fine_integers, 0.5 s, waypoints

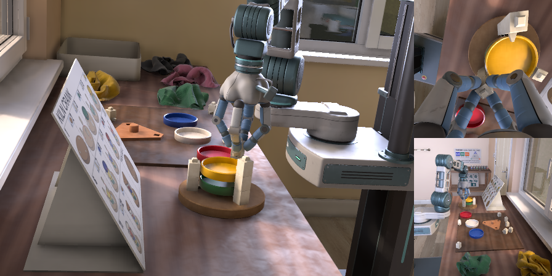R 382 293 117, 0 0 -100, 90 -44 0, 20, tips 0 -17 157, 21 0 157, 0 22 157, -19 0 158. Camera 650 1476 509, -15 -94 -31, -99 13 9
38239,29265,11674,-26616,-16671,25,2016,0,-1745,15740,2071,0,15678,0,2171,15715,-1862,0,15759

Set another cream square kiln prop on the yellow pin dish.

41212,26150,15525,-26656,-16599,-10,5286,0,-3548,15745,3560,0,15689,0,3542,15720,-3501,0,15751
